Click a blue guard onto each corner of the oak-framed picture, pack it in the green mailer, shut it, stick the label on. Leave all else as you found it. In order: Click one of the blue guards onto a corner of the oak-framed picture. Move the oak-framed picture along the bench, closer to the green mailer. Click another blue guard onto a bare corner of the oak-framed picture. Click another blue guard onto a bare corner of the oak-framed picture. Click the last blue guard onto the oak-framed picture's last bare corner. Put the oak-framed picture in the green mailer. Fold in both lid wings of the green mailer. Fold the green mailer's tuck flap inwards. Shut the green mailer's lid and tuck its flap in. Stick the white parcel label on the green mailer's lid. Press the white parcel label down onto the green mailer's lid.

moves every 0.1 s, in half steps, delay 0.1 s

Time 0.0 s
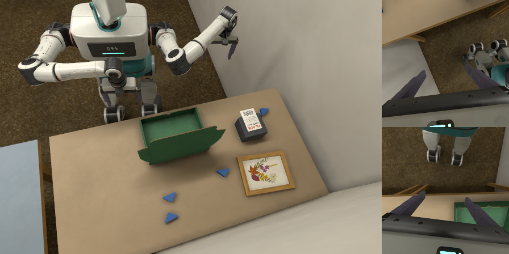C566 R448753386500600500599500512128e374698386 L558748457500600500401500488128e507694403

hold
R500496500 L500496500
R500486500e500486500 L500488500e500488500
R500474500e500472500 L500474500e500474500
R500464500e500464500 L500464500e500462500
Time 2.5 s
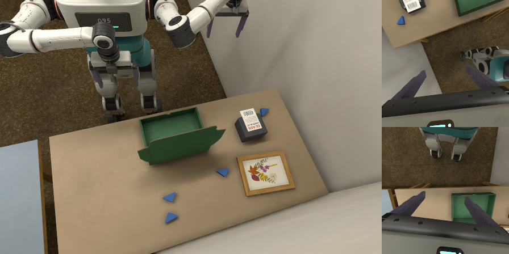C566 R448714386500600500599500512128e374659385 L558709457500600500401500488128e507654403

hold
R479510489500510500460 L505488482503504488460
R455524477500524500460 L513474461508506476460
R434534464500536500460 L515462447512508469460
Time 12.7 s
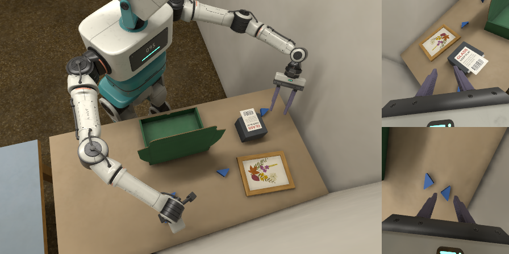C566 R505765264500600500547500412054e443687305 L628745380490581442409516538054e577695467

L497550544545524485500
L495550544543524485500
L495550546541522485500
L497546544541520485500
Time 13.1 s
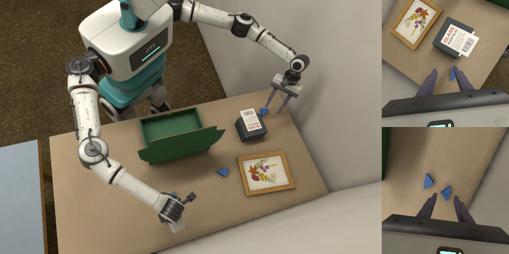C566 R505765264500600500547500412054e443687305 L628756390492596473419510558054e576692457

L498534536533518488500
L498522526523512491500
L499512514512506497500
L498506504
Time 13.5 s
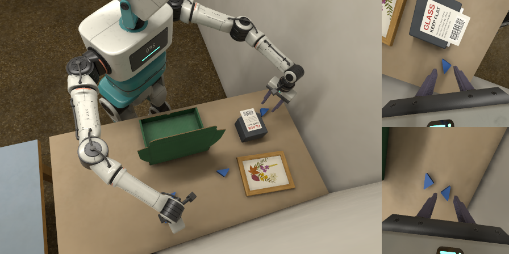C566 R505765264500600500547500412054e443687305 L627764398500600498428501570054e575692453

L498504500
hold
hold
hold
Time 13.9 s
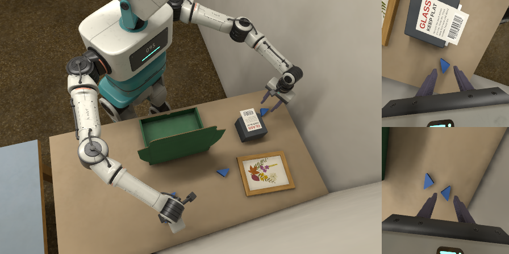C566 R505765264500600500547500412054e443687305 L627765398500600500429500570054e575693452

R500520500500502500500 L498520500
R498538500 L498540500
R498548502 L498548498500498500500
R500546500 L496546498
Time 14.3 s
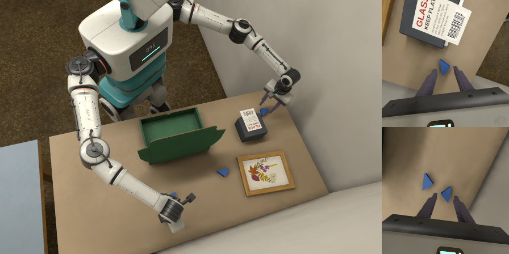C566 R505770264500600500546500411054e443689305 L627770398499600500429500570054e575695452

R500544500 L498542500
R500538500500502498500 L500538500
R500530500 L500530500
R498524500500500500500 L500524500
